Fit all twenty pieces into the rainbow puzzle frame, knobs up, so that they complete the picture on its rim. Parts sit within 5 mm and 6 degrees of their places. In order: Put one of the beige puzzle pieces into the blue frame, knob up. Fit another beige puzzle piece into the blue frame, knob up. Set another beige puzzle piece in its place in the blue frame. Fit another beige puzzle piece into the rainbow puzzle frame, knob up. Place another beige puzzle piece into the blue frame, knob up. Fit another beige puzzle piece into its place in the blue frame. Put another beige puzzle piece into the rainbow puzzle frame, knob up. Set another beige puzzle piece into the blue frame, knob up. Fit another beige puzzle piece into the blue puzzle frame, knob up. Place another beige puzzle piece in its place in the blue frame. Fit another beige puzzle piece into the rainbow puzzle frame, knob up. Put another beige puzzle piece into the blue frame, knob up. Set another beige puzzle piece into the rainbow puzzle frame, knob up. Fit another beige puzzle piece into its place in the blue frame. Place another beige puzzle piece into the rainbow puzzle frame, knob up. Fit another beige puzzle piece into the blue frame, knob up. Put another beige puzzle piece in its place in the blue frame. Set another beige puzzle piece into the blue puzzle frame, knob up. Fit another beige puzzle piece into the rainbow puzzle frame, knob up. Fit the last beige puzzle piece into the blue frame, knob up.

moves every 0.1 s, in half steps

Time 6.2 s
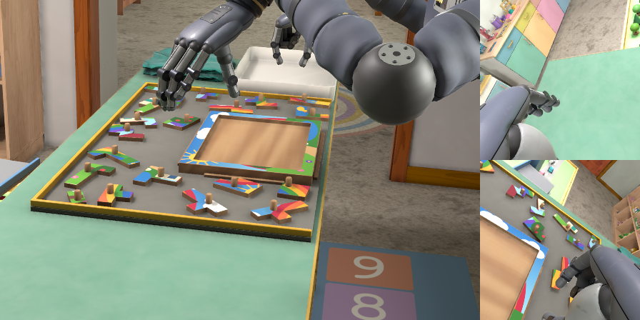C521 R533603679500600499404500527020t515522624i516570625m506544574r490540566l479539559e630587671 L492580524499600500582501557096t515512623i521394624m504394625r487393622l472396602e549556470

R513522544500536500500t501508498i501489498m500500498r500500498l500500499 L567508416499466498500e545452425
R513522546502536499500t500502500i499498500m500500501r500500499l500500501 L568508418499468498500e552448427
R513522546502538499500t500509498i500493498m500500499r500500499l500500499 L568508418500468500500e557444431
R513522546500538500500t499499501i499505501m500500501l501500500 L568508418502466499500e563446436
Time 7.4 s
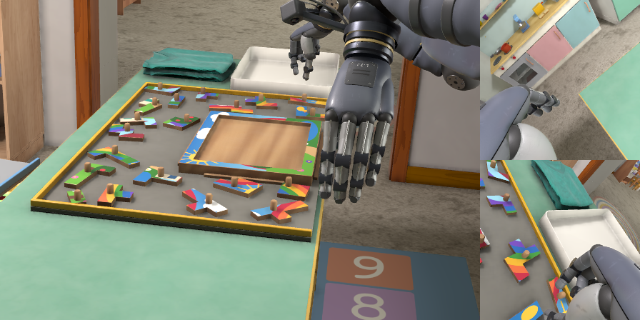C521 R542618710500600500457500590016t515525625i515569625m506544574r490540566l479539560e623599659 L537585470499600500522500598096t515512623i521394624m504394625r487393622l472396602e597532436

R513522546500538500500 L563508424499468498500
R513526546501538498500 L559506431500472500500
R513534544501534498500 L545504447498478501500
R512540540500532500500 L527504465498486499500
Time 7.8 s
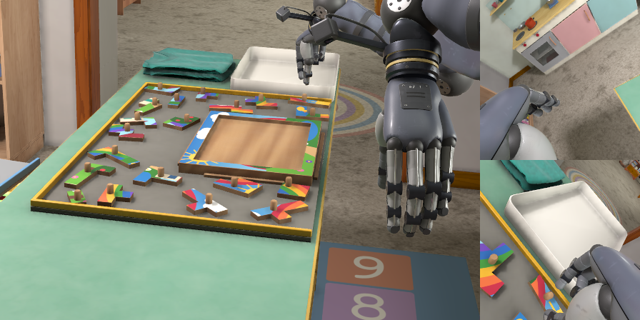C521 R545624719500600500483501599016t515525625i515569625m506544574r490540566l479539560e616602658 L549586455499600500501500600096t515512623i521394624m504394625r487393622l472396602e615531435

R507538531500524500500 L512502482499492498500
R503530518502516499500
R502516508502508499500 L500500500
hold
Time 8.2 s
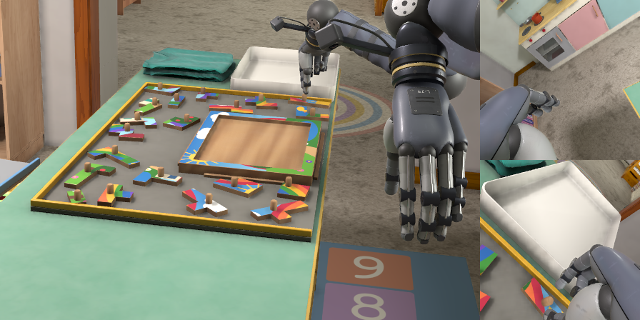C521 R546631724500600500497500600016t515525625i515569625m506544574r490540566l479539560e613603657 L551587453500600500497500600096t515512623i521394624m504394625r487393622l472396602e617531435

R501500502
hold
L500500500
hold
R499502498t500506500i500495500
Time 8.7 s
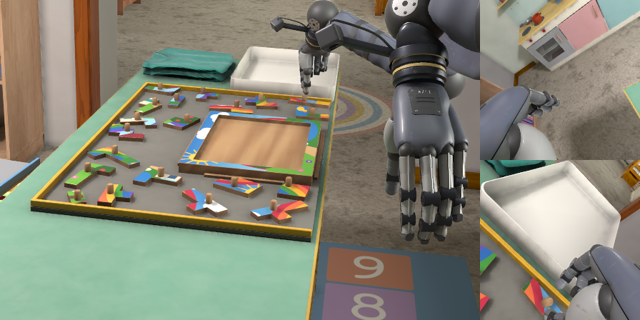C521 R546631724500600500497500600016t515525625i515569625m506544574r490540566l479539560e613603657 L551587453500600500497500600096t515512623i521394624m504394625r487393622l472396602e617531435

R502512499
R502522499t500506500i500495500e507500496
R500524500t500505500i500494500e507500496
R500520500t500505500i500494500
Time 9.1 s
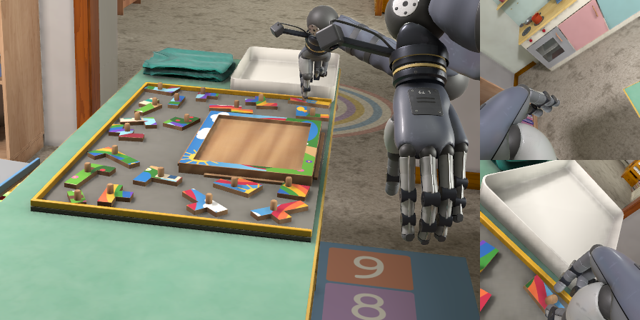C521 R546634724500600500497500600007t515532625i515563626m506544574r490540566l479539560e614604656 L551587453500600500497500600096t515512623i521394624m504394625r487393622l472396602e617531435

Rt500505500i500494500
Rt500505500i501494500
Rt500501499i500497499
Rt501504498i501495498m500500498r500500498l500500499
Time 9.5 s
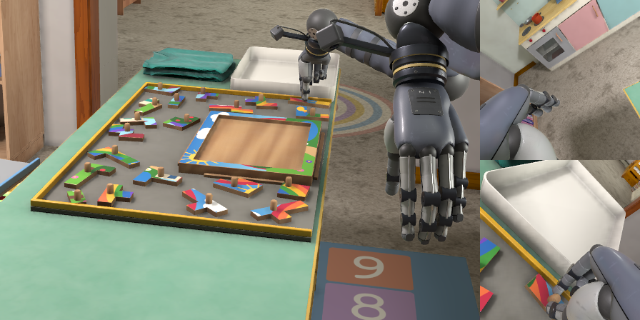C521 R546636724500600500497500600001t515535625i516559626m506544574r490540566l479539560e614604656 L551587453500600500497500600096t515512623i521394624m504394625r487393622l472396602e617531435

Rm500500497r500500497l500500497
Rt501507499i501495499m500500497
R501498502t500506499m500500497r500500497
R501490502t500505499r500501498l501501499
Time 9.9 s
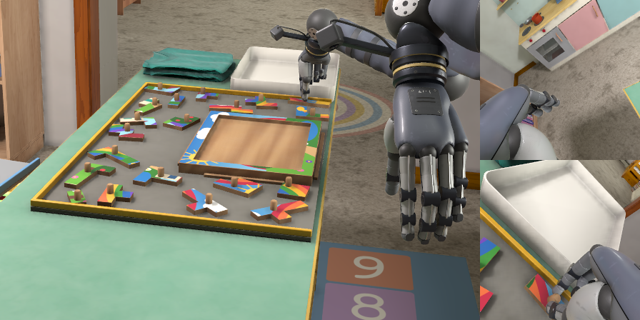C521 R546636724500600500497500600001t515535625i516558626m506544571r490540563l478539557e614604656 L551587453500600500497500600096t515512623i521394624m504394625r487393622l472396602e617531435

R500478500
R498464494500498500500
R495456489500492500500
R492456479500482500500i500496499
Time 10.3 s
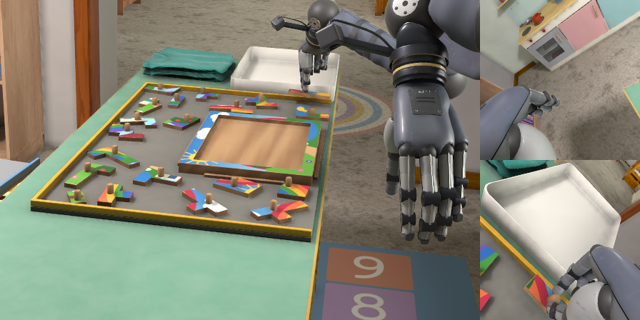C521 R546629723500600500494500600001t515535625i516558626m506544570r490541562l479540556e614603657 L551587453500600500497500600096t515512623i521394624m504394625r487393622l472396602e617531435

R489462470500474500500r500500501l500499500
R485476461500468500500t501504499m500500501
R483488455500464500500
R483496455500462500500e532486501
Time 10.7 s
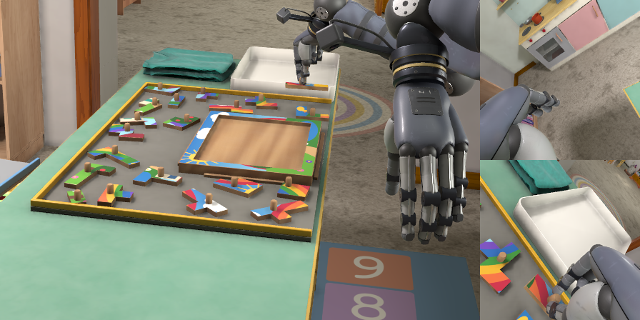C521 R543623715500600501471499596001t515535625i516558626m506544570r490541563l479539556e619601658 L551587453500600500497500600096t515512623i521394624m504394625r487393622l472396602e617531435

R483500455498462501500e532484503
R481500456498464501500e528484502
R481500456500464500500e524486504
R483500455500462500500
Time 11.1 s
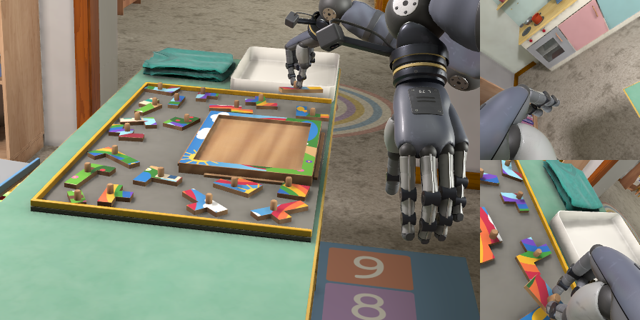C521 R539623707500600500449500586001t515535625i516558626m506544571r490541563l479539556e625598658 L551587453500600500497500600096t515512623i521394624m504394625r487393622l472396602e617531435

R483500455500462500500
R481500456500462500500l500500501
R481500456500464500500
R483500455500464500500
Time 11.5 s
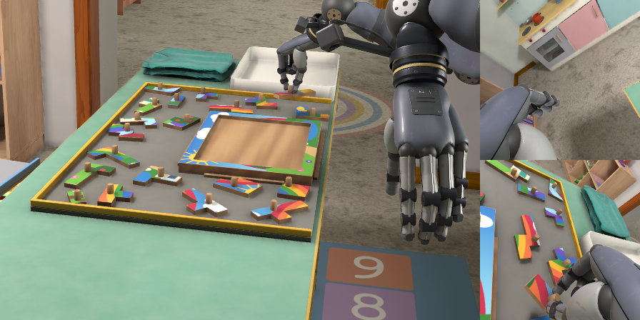C521 R535623695501600501424500565001t515535625i516558626m506544571r490541563l478539557e629595661 L551587453500600500497500600096t515512623i521394624m504394625r487393622l472396602e617531435

R483500455500462500500
R483500455500462500500
R483500455498464501500
R483498455500464500500
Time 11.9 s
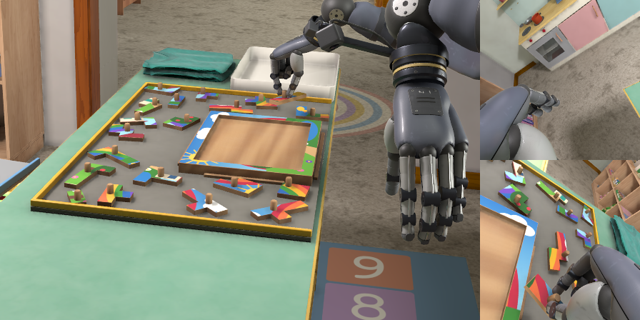C521 R531623685500600501409500541001t515535625i516558626m506544571r490541563l478539557e631591665 L551587453500600500497500600096t515512623i521394624m504394625r487393622l472396602e617531435

R481498456500462500500
R481500456500462500500
R483502455500462500500
R483500455500464500500
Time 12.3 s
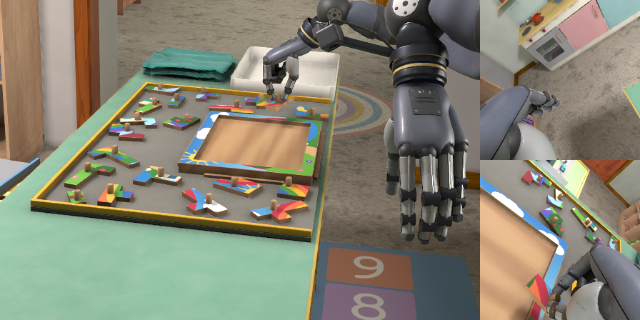C521 R527623675500600502401500513001t515535625i516558626m506544571r490541563l478539557e630587672 L551587453500600500497500600096t515512623i521394624m504394625r487393622l472396602e617531435

R483498455498464501500
R481498456498462501500
R481500456500462500500
R483500455500464500500
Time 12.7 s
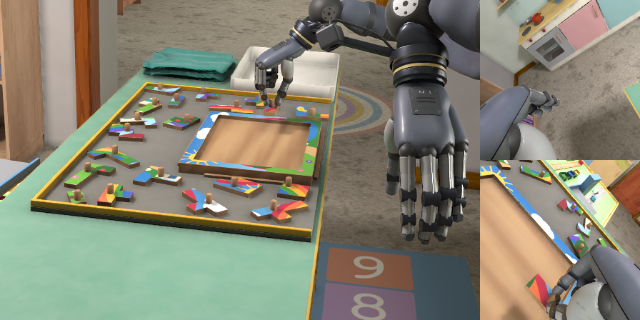C521 R523623665500600502401500485001t515535625i516558626m506544571r490541563l478539557e625584679 L551587453500600500497500600096t515512623i521394624m504394625r487393622l472396602e617531435

R483500455500464500500
R483500455500462500500
R483500457500462500500
R482500457499464502500
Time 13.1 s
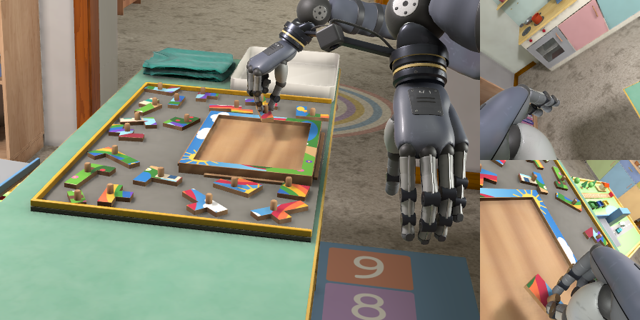C521 R519623655499600503409501458001t515535625i516558626m506544571r490541563l478539557e617581687 L551587453500600500497500600096t515512623i521394624m504394625r487393622l472396602e617531435

R481498456499464502500
R483500455500462500500
R483500455500462500500
R481500456500464500500
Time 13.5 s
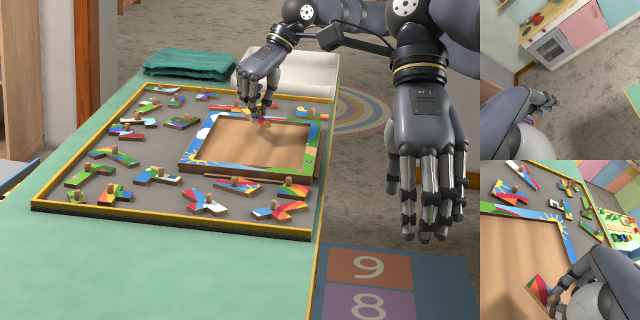C521 R515623646498600502425500434001t515535625i516558626m506544571r490541563l478539557e606578692 L551587453500600500497500600096t515512623i521394624m504394625r487393622l472396602e617531435

R481498456500464500500
R483498455500464500500
R483498455498462501500
R483500455498462501500
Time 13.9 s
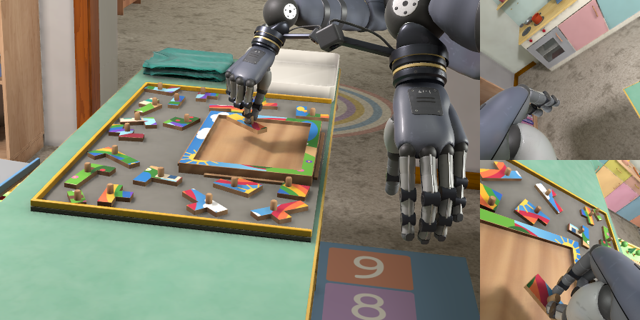C521 R511623636497600502447500415001t515535625i516558626m506544571r490541563l478539557e592576696 L551587453500600500497500600096t515512623i521394624m504394625r487393622l472396602e617531435

R483500455500464500500
R483500455500464500500
R481498456498462501500
R481498456499462502500
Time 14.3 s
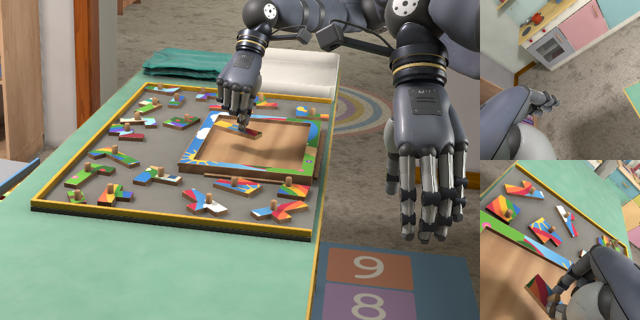C521 R508623627497600501469500405001t515535625i516558626m506544571r490541563l478539557e578578693 L551587453500600500497500600096t515512623i521394624m504394625r487393622l472396602e617531435

R483500455501464502500
R483500455500464500500
R483500455500464500500
R484506459500466500500
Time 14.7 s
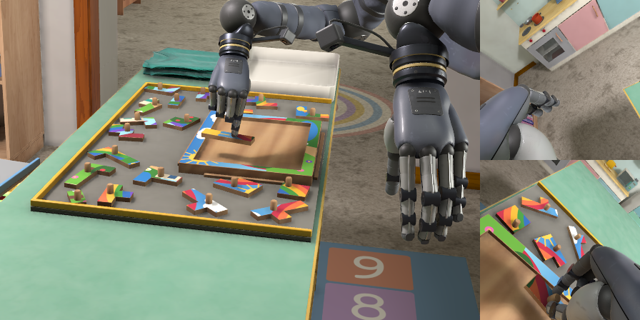C521 R503623616496600501500501400001t515535625i516558626m506544571r490541563l478539557e565582686 L551587453500600500497500600096t515512623i521394624m504394625r487393622l472396602e617531435

R486512465498472501500
R491512476498480501500
R496510487500488500500
R498506494
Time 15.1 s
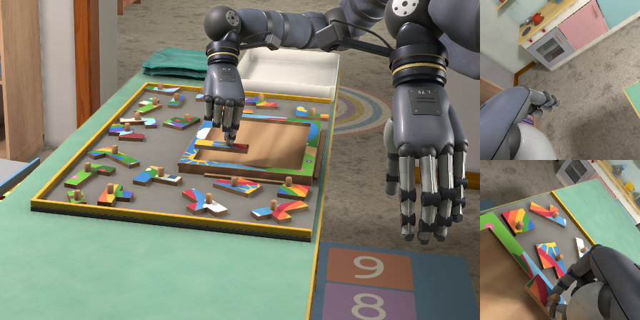C521 R501625610496600499517500401001t515535625i516558626m506544571r490541563l478539557e558585680 L551587453500600500497500600096t515512623i521394624m504394625r487393622l472396602e617531435

hold
hold
R501508502494502500500
R501516504489504499500
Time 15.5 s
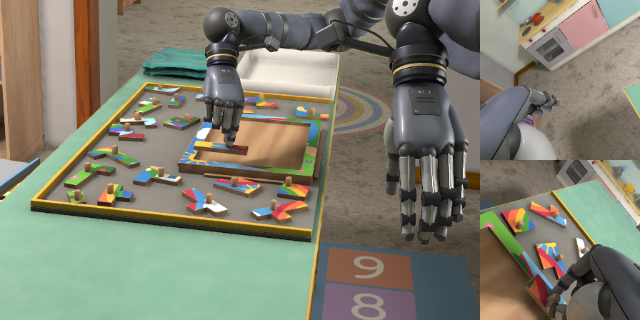C521 R501626610496600498517498401001t515535625i516558626m506544571r490541563l478539557e559586679 L551587453500600500497500600096t515512623i521394624m504394625r487393622l472396602e617531435

R501518504493504498500
R500514500
R500514500
R500512500
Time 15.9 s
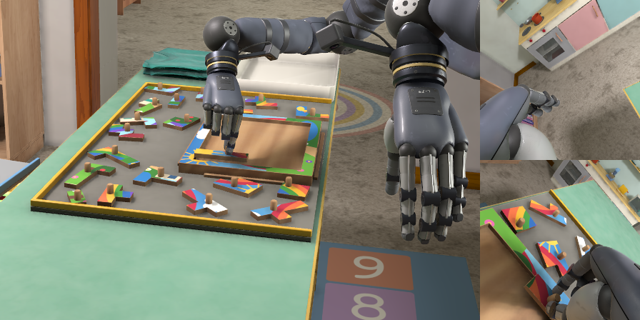C521 R501630610497600495515495401001t515535625i516558626m506544571r490541563l478539557e561587679 L551587453500600500497500600096t515512623i521394624m504394625r487393622l472396602e617531435

R500510500
R500508500
R499508498
R497506497
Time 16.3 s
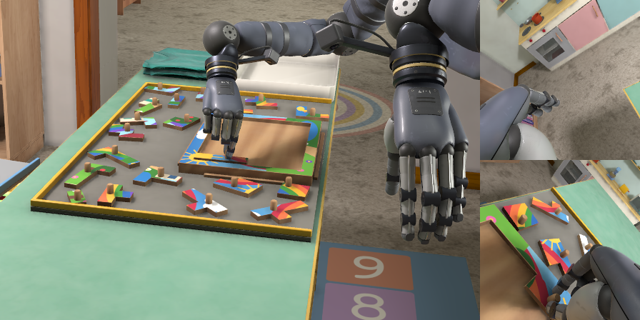C521 R501632610497600495515495401001t515535625i516558626m506544571r490541563l478539557e561587679 L551587453500600500497500600096t515512623i521394624m504394625r487393622l472396602e617531435

R498504499
hold
hold
R500500500
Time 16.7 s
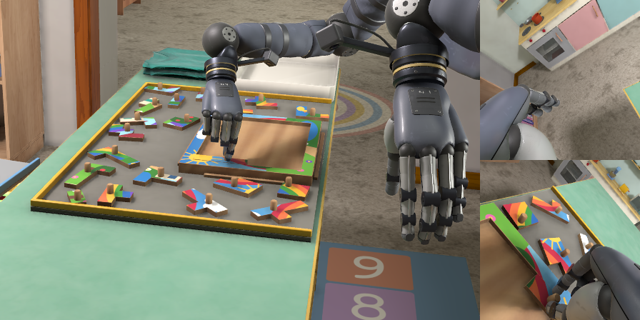C521 R501632610497600495515495401001t515535625i516558626m506544571r490541563l478539557e561588678 L551587453500600500497500600096t515512623i521394624m504394625r487393622l472396602e617531435

hold
hold
Rt500502499i501498499
R500502500t500501500i500500501
Rt500499500i500502500
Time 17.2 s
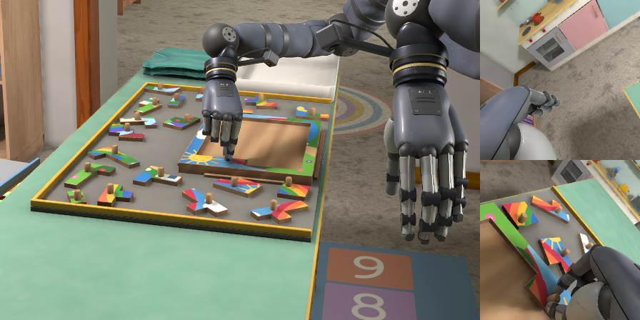C521 R501633610497600495515495401002t515535625i516559627m506544571r490541563l478539557e561588678 L551587453500600500497500600096t515512623i521394624m504394625r487393622l472396602e617531435

R500498500t500497500i499503499
R500488500t500496500i499504499
R499478498t500492500i499508500m500500501r500500501l500500501
R502470491500502500500t500492500i499509500m500500502r500500502
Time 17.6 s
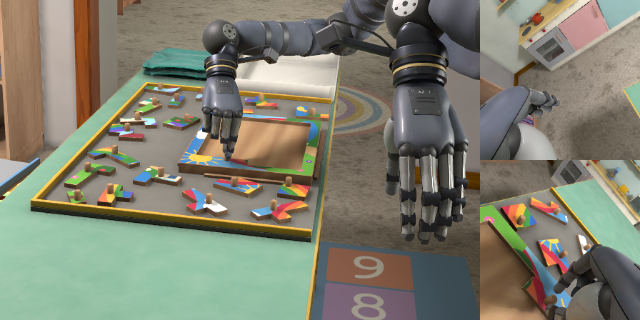C521 R501630609497600495515495401009t515530625i515563626m506544571r490541563l478539557e560587679 L551587453500600500497500600096t515512623i521394624m504394625r487393622l472396602e617531435

R503468482502508499500l500500502
R507476459501516498500i500503500m500500502r500500502e497514482
R510490433503524497500
R511508416505528496500r500499501
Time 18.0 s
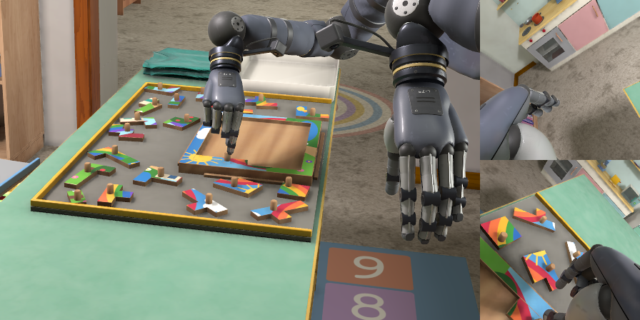C521 R502626603498600496506496400017t515525625i515569626m506544573r490541565l478539559e559590675 L551587453500600500497500600096t515512623i521394624m504394625r487393622l472396602e617531435

R512520413505530496500
R510522433503524497500l501500500
R507516459502514499500
R503510482500506500500
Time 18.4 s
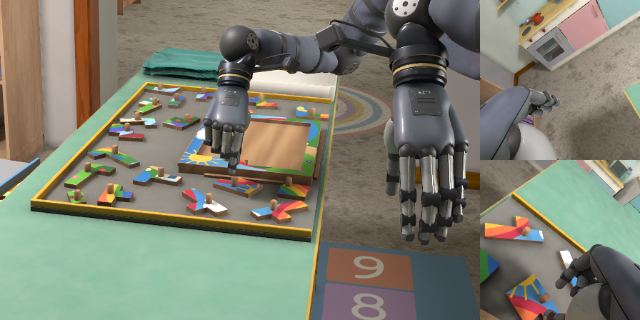C521 R504630586500600500486500401018t515524625i515570626m506544574r490540566l479539559e559595666 L551587453500600500497500600096t515512623i521394624m504394625r487393622l472396602e617531435

hold
hold
hold
hold
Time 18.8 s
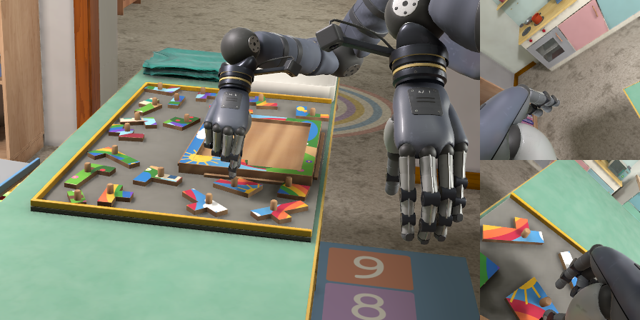C521 R504630585500600500486500401018t515524625i515570626m506544574r490540566l479539559e559596666 L551587453500600500497500600096t515512623i521394624m504394625r487393622l472396602e617531435

R500512500t500505500i500493500
R500524500t500506500
R500526500t500506500i501492500
R500522500t500505500i501492500
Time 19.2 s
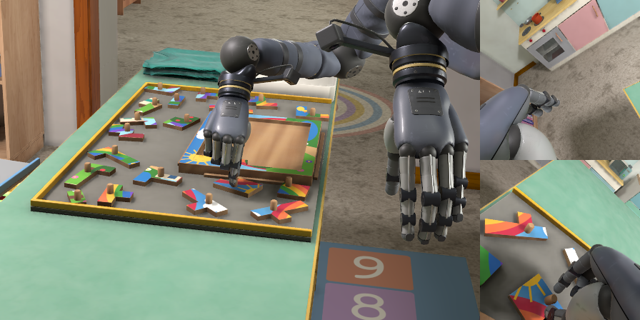C521 R504635585500600500486500401008t515530625i516562626m506544574r490540566l479539559e560596665 L551587453500600500497500600096t515512623i521394624m504394625r487393622l472396602e617531435

R500512500t500505500i501492500
Rt500505500i501492499
Rt500505500i501493499
Rt500505498i501493498r500500499
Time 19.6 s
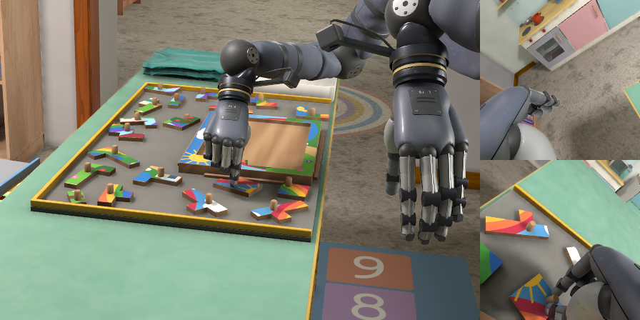C521 R504636585500600500486500401002t515533625i516556627m506544574r490540566l479539559e560597665 L551587453500600500497500600096t515512623i521394624m504394625r487393622l472396602e617531435

Rm500500498r500501498l500500498
Rm500500497r500500497
Ri501496498m500500497r500500497l500500497
R500490500t501504499m500500498r500501498
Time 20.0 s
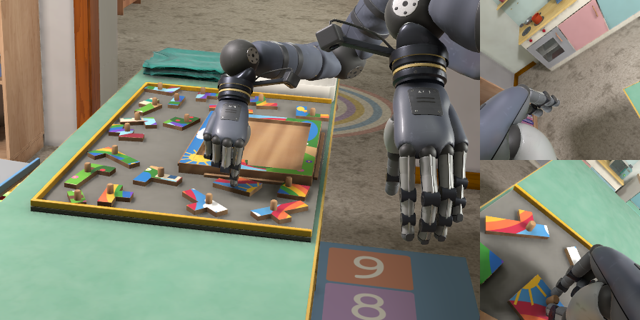C521 R504635585500600500486500401002t515533624i516556626m506544571r490540563l479539557e560597665 L551587453500600500497500600096t515512623i521394624m504394625r487393622l472396602e617531435

R501480502i500496499
R499466504500504500500i500496499
R496456507500508500500
R492454517500514500500
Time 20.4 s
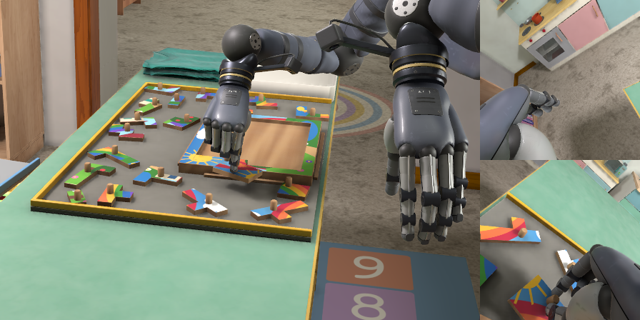C521 R504628587500600500481500402003t515532624i516556626m506544570r490541562l479539556e559595666 L551587453500600500497500600096t515512623i521394624m504394625r487393622l472396602e617531435

R489460528500522500500l500500501
R488474539499532498500e520498519
R486486544499536498500e528500517
R486494544499536498500
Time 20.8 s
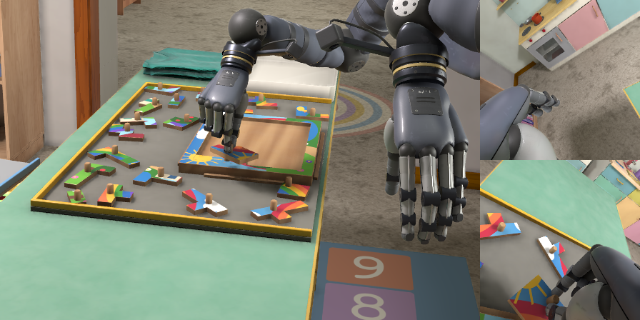C521 R501622595501600499458499409003t515532624i516556626m506544570r490541562l479539557e563594671 L551587453500600500497500600096t515512623i521394624m504394625r487393622l472396602e617531435

R484498544499538498500
R484502544500538500500
R484502544500538500500
R484500544499538498500
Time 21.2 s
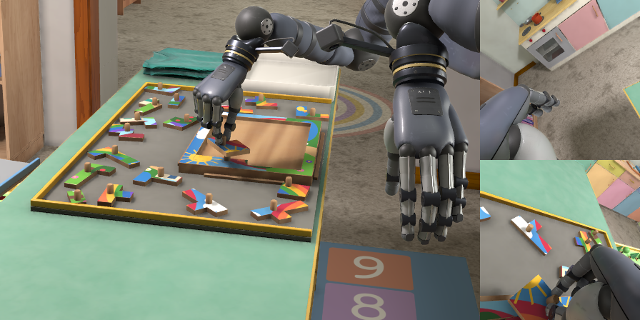C521 R497623605501600498434499425003t515532624i516556626m506544570r490541562l479539557e569594674 L551587453500600500497500600096t515512623i521394624m504394625r487393622l472396602e617531435

R484498544500536500500
R484500544502536499500r500499501
R484500546500538500500
R486500544500538500500
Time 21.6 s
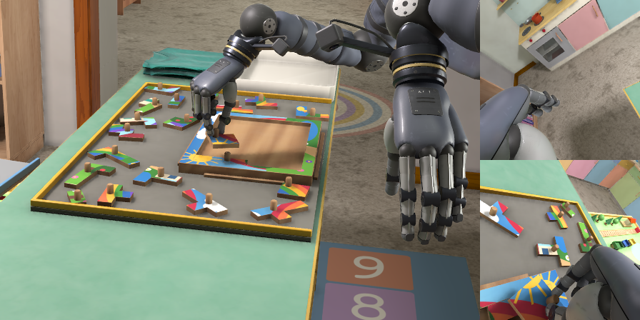C521 R494623615501600497415499447003t515532624i516556626m506544570r490540563l479539557e574595675 L551587453500600500497500600096t515512623i521394624m504394625r487393622l472396602e617531435

R486502544499536498500m500500501
R485506542499534498500
R488512537500532500500
R491512526500522500500
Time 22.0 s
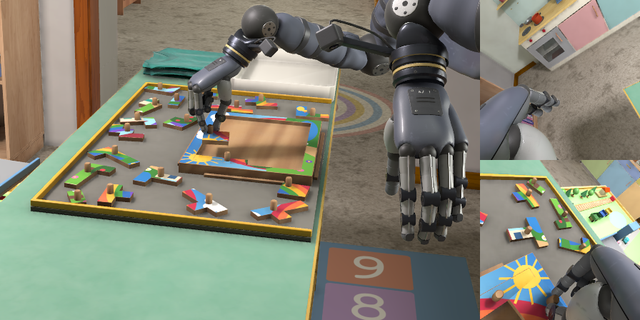C521 R491624623501600496405500469003t515532624i516556626m506544571r490540563l479539557e578596674 L551587453500600500497500600096t515512623i521394624m504394625r487393622l472396602e617531435

R494512516500512500500
R496506507501506502500
hold
R502500499
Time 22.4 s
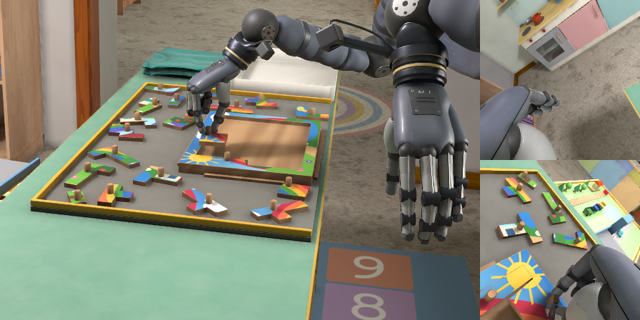C521 R490625625500600496404499473003t515532624i516556626m506544571r490540563l479539557e580597673 L551587453500600500497500600096t515512623i521394624m504394625r487393622l472396602e617531435

hold
R500502500
R498510501499506498500
R496518501498512499500
